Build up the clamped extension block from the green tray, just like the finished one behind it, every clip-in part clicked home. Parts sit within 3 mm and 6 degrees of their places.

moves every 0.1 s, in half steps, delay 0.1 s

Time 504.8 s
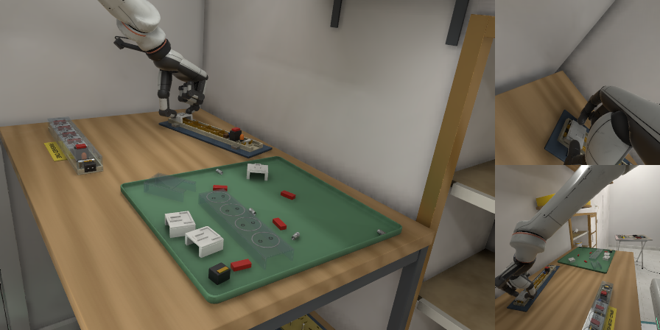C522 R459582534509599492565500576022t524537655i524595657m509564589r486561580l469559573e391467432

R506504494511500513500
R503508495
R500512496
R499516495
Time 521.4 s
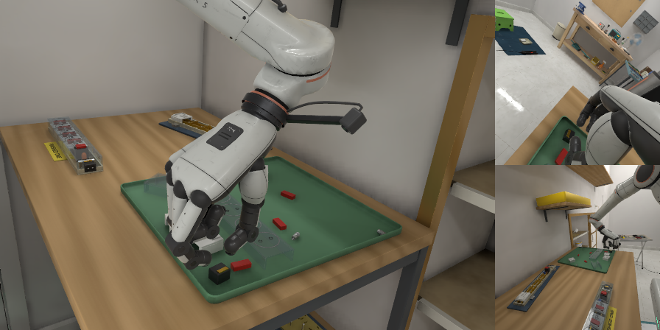C522 R496581366500600500424500435011t524544655i525590657m509562606r486557594l469556584e424475392

R501514498499500497500
R498510499
R497508501
hold
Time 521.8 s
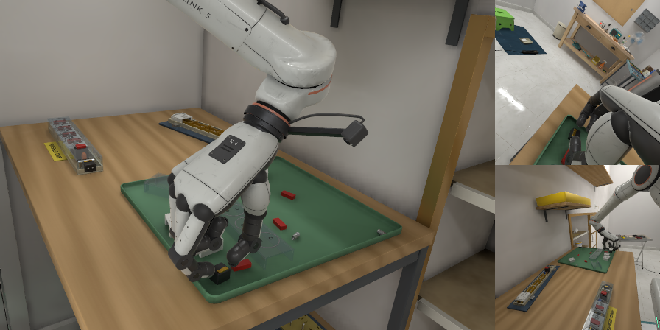C522 R496585365500600500424500435011t524544655i525590657m509562606r486557594l469556584e426476392

hold
hold
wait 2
R497500501
hold
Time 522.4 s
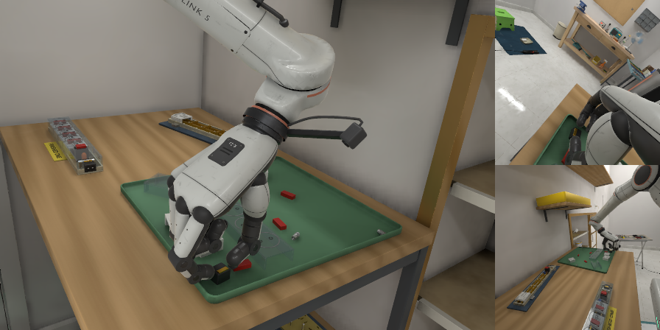C522 R496585365501600500424500435011t524544655i525590657m509562606r486557594l469556584e426476392

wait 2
Rt500504500i500496500
Rt500505500i500495500
Ri500495500
Rt500503500i500495500
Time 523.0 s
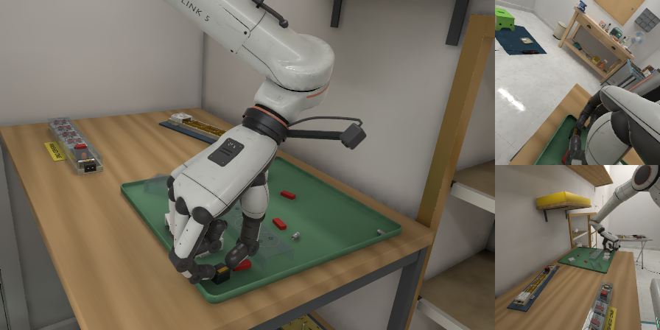C522 R496585365501600500424500435005t524548655i525586657m509562606r486557594l469556584e426476392

Rt500501498i500496498m500500499r500500499
Rt501507495i502492495m500500496r500500496l501500497
Rt502513493i503487492m500499495l501501496
Rm500500495r500500496
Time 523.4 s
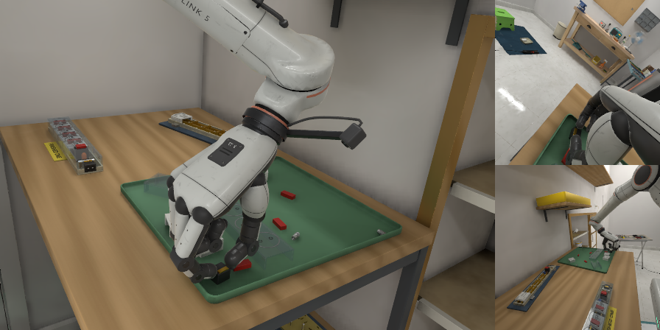C522 R496585365501600500424500435006t524547654i526585656m509562602r486557591l470556582e426476392

R497496501t502515494i502487494m500500495r500500496l501501496
R497492501m500500496r500500496
R497488501m500500496r500501496l501501497
R500484500i502486493m500500496r500501496l500501497
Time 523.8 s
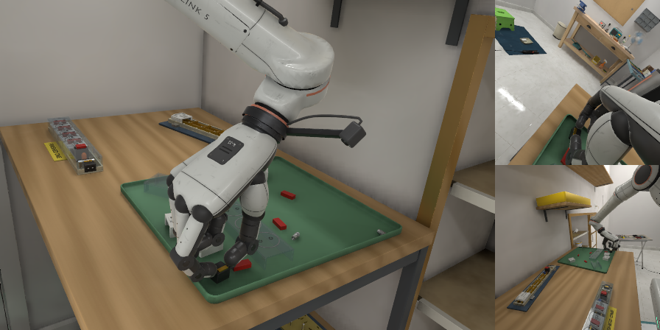C522 R496584365501600500424500435005t525547655i526585657m509562596r486557586l470557578e425475392

R500478500m500500496r500501496l500501497
R498472499m500500496r499501496l500501497
R497468501
R498468499m500501497r499502498l500501498
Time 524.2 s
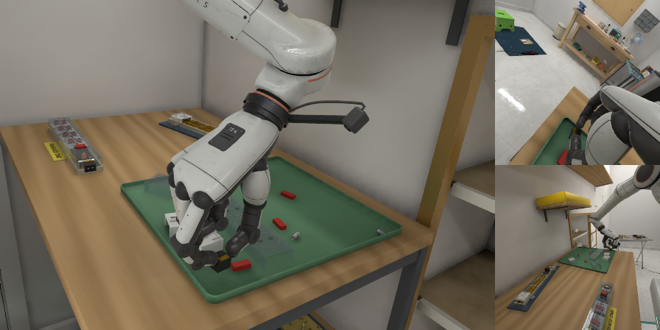C522 R496579365501600500424501435005t525547655i525585657m509562591r486558581l469559574e423474392

R498472499
R498484499m500502498r500502499
hold
hold
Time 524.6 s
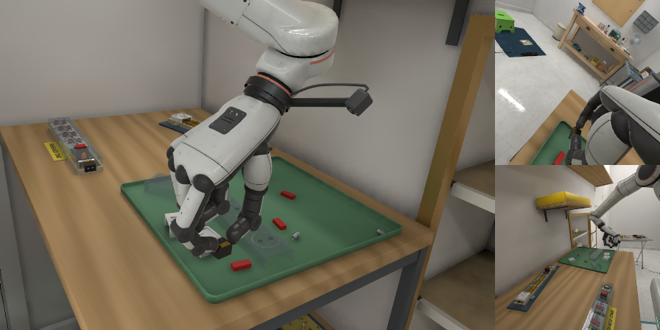C522 R496575365501600500424501435006t525547655i525585657m509564589r486560580l469559573e422473392

hold
R499498509499494502500
R501498522499484502500
R503498543498470499500
